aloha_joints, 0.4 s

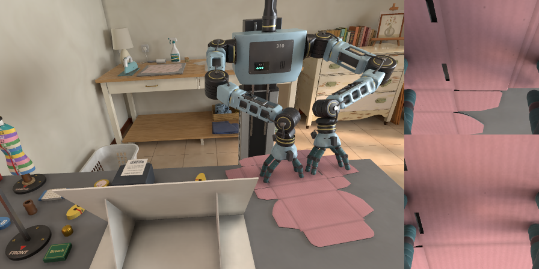R joints 74 11 -93 62 78 -77 -44, 536 -39 775, 1 0 -100, -13 99 0, 112, tips 19 -67 130, 19 67 131, -19 67 131, -19 -66 131. L joints 73 37 -97 99 53 -70 -11, 517 134 781, 34 4 -94, -14 99 0, 112, tips 19 67 130, 19 -67 131, -19 -66 131, -19 66 131. Torso joints 658. Base. Camera 1236 -294 1332, -88 -3 -47, 0 100 -6
[1.274, 0.644, -1.696, 1.731, 0.926, -1.229, -0.187, 1.00, 0.019, 0.067, 0.130, 0.019, -0.067, 0.131, -0.019, -0.066, 0.131, -0.019, 0.066, 0.131, 1.289, 0.192, -1.624, 1.090, 1.365, -1.340, -0.771, 1.00, 0.019, -0.067, 0.130, 0.019, 0.067, 0.131, -0.019, 0.067, 0.131, -0.019, -0.066, 0.131, 0.658, 0.000, 0.000, 0.000]

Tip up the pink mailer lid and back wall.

[1.288, 0.654, -1.727, 1.756, 0.931, -1.178, -0.306, 0.93, 0.018, 0.065, 0.131, 0.019, -0.065, 0.131, -0.019, -0.066, 0.131, -0.019, 0.066, 0.131, 1.294, 0.300, -1.662, 1.300, 1.357, -1.332, -0.524, 1.00, 0.019, -0.066, 0.131, 0.019, 0.065, 0.131, -0.019, 0.066, 0.131, -0.019, -0.066, 0.131, 0.656, 0.000, 0.000, 0.000]
